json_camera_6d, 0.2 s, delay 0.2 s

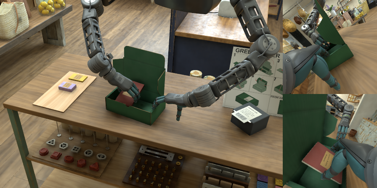R -60 -3 1497, 17 59 79, 87 29 -40, 85, tips 15 -2 125, 21 97 126, 4 98 125, -13 98 122. L 117 80 1417, -30 70 65, 83 53 -18, 96, tips 16 12 123, 21 -105 124, 4 -106 125, -13 -107 122. Base. Camera 1776, 1 -82 -57
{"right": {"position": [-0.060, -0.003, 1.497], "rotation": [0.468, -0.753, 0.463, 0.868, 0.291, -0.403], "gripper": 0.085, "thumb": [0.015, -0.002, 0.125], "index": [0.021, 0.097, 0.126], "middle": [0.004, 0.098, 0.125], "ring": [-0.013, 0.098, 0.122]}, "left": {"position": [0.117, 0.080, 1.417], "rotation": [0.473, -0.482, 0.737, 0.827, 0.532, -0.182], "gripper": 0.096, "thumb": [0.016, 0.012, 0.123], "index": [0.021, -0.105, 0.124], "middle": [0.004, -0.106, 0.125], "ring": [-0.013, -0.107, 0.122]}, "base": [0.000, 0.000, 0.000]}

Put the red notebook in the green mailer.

{"right": {"position": [-0.060, 0.030, 1.522], "rotation": [0.471, -0.738, 0.483, 0.868, 0.293, -0.400], "gripper": 0.070, "thumb": [0.015, 0.019, 0.126], "index": [0.020, 0.087, 0.127], "middle": [0.004, 0.089, 0.126], "ring": [-0.012, 0.095, 0.123]}, "left": {"position": [0.121, 0.090, 1.426], "rotation": [0.468, -0.493, 0.734, 0.845, 0.493, -0.208], "gripper": 0.088, "thumb": [0.015, 0.013, 0.123], "index": [0.021, -0.092, 0.127], "middle": [0.003, -0.100, 0.127], "ring": [-0.012, -0.107, 0.122]}, "base": [0.000, 0.000, 0.000]}
